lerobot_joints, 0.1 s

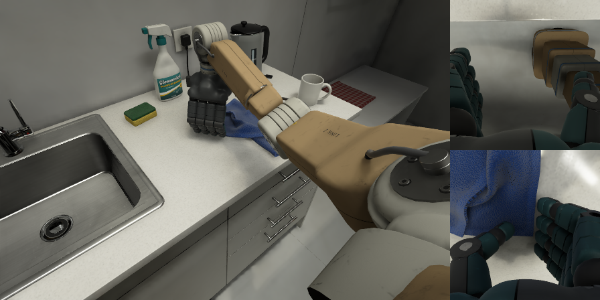R joints 49 36 59 -147 112 52, 618 -434 940, -4 3 -100, -57 82 5, 34, tips 0 -31 180, 43 29 183, 14 29 183, -14 29 183, -43 29 183. L joints 10 86 144 -85 98 -32, 283 338 1037, 0 0 -100, 0 -100 0, 156, tips 0 97 180, 43 -93 183, 14 -93 183, -14 -93 183, -43 -93 183. Torso joints 530. Camera 86 -51 1433, 56 -46 -68, -63 -77 0
{"right_j1.pos": 48.6, "right_j2.pos": 36.0, "right_j3.pos": 59.3, "right_j4.pos": -146.7, "right_j5.pos": 112.3, "right_j6.pos": 52.2, "right_grip.pos": 22, "right_thumb_x.pos": 0.0, "right_thumb_y.pos": -31.1, "right_thumb_z.pos": 179.7, "right_index_x.pos": 42.7, "right_index_y.pos": 28.8, "right_index_z.pos": 183.2, "right_middle_x.pos": 14.2, "right_middle_y.pos": 28.8, "right_middle_z.pos": 183.2, "right_ring_x.pos": -14.2, "right_ring_y.pos": 28.8, "right_ring_z.pos": 183.2, "right_little_x.pos": -42.7, "right_little_y.pos": 28.8, "right_little_z.pos": 183.2, "left_j1.pos": 10.1, "left_j2.pos": 86.5, "left_j3.pos": 144.0, "left_j4.pos": -84.9, "left_j5.pos": 97.8, "left_j6.pos": -32.4, "left_grip.pos": 100, "left_thumb_x.pos": 0.0, "left_thumb_y.pos": 96.6, "left_thumb_z.pos": 180.2, "left_index_x.pos": 42.7, "left_index_y.pos": -93.4, "left_index_z.pos": 183.4, "left_middle_x.pos": 14.2, "left_middle_y.pos": -93.4, "left_middle_z.pos": 183.4, "left_ring_x.pos": -14.2, "left_ring_y.pos": -93.4, "left_ring_z.pos": 183.4, "left_little_x.pos": -42.7, "left_little_y.pos": -93.4, "left_little_z.pos": 183.4, "t1.pos": 529.6}

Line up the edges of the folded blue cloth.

{"right_j1.pos": 48.5, "right_j2.pos": 35.8, "right_j3.pos": 58.5, "right_j4.pos": -146.6, "right_j5.pos": 111.9, "right_j6.pos": 52.0, "right_grip.pos": 22, "right_thumb_x.pos": 0.0, "right_thumb_y.pos": -31.1, "right_thumb_z.pos": 180.7, "right_index_x.pos": 42.7, "right_index_y.pos": 28.6, "right_index_z.pos": 183.1, "right_middle_x.pos": 14.2, "right_middle_y.pos": 27.8, "right_middle_z.pos": 183.2, "right_ring_x.pos": -14.2, "right_ring_y.pos": 27.8, "right_ring_z.pos": 183.2, "right_little_x.pos": -42.7, "right_little_y.pos": 28.6, "right_little_z.pos": 183.1, "left_j1.pos": 10.3, "left_j2.pos": 86.1, "left_j3.pos": 143.9, "left_j4.pos": -84.9, "left_j5.pos": 98.3, "left_j6.pos": -32.4, "left_grip.pos": 100, "left_thumb_x.pos": 0.0, "left_thumb_y.pos": 96.6, "left_thumb_z.pos": 180.2, "left_index_x.pos": 42.7, "left_index_y.pos": -93.4, "left_index_z.pos": 183.4, "left_middle_x.pos": 14.2, "left_middle_y.pos": -93.4, "left_middle_z.pos": 183.4, "left_ring_x.pos": -14.2, "left_ring_y.pos": -93.4, "left_ring_z.pos": 183.4, "left_little_x.pos": -42.7, "left_little_y.pos": -93.4, "left_little_z.pos": 183.4, "t1.pos": 529.3}
